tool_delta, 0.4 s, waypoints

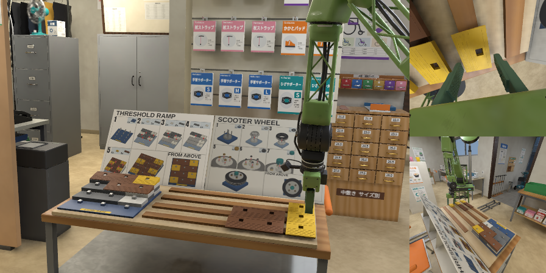R 336 445 1208, 5 98 20, 22 -21 95, 66. Base. Camera 478, 1 19 98, 100 -3 0

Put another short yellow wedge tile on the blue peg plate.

R500499505 B500500500
